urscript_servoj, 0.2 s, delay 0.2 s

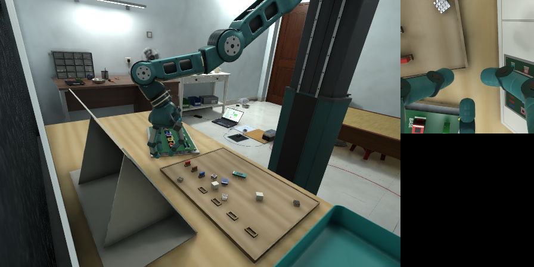R joints 2 42 36 14 -111 22, 534 6 80, 7 -1 -100, 91 -40 7, 34, tips 0 -25 153, 22 13 153, -22 12 152. Torso joints 801. Base. Camera 681 582 400, -40 -83 -39, -91 41 7
servoj([0.0426, 0.7316, 0.6273, 0.2515, -1.9397, 0.3844])
rq_move(196)
set_thumb([0.000, -0.025, 0.153])
set_index([0.022, 0.013, 0.153])
set_middle([-0.022, 0.012, 0.152])
set_torso([0.801])
set_base([0.000, 0.000, 0.0000])

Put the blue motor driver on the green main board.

servoj([-0.1557, 0.6864, 0.7401, -0.1488, -1.9503, -0.2206])
rq_move(197)
set_thumb([0.000, -0.026, 0.153])
set_index([0.022, 0.012, 0.153])
set_middle([-0.022, 0.013, 0.152])
set_base([0.000, 0.000, 0.0005])
